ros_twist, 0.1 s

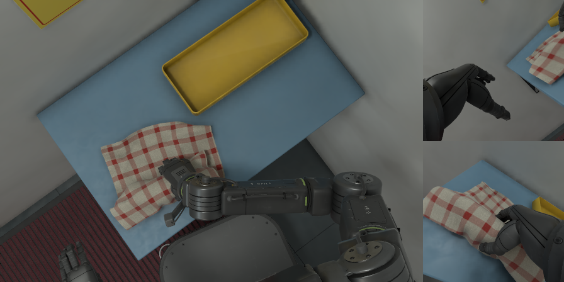R 349 25 27, -17 19 -97, 98 14 -14, 48, tips 16 9 104, 18 71 105, 3 69 105, -10 65 102, -24 65 92. L 268 253 91, 45 8 -89, -89 -8 -46, 74, tips 13 5 105, 17 -80 107, 3 -83 105, -11 -83 102, -23 -82 89. Base. Camera 257 -40 1296, 12 -4 -99, -40 -92 -1

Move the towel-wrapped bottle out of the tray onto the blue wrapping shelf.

right_twist: {linear: {x: -0.002, y: 0.001, z: -0.009}, angular: {x: 0.00, y: 0.00, z: 0.00}}
right_gripper: {position: 0.034}
right_thumb: {thumb_x: -0.009, thumb_y: -0.078, thumb_z: 0.049}
right_index: {index_x: 0.002, index_y: 0.060, index_z: 0.021}
right_middle: {middle_x: -0.006, middle_y: 0.040, middle_z: 0.011}
right_ring: {ring_x: -0.001, ring_y: 0.032, ring_z: 0.001}
right_little: {little_x: -0.001, little_y: 0.030, little_z: 0.004}
left_twist: {linear: {x: 0.000, y: 0.000, z: 0.000}, angular: {x: 0.00, y: 0.00, z: 0.00}}
left_gripper: {position: 0.074}
left_thumb: {thumb_x: 0.000, thumb_y: 0.000, thumb_z: 0.000}
left_index: {index_x: 0.000, index_y: 0.000, index_z: 0.000}
left_middle: {middle_x: 0.000, middle_y: 0.000, middle_z: 0.000}
left_ring: {ring_x: 0.000, ring_y: 0.000, ring_z: 0.000}
left_little: {little_x: 0.000, little_y: 0.000, little_z: 0.000}
cmd_vel: {linear: {x: 0.000, y: 0.000}, angular: {z: 0.00}}
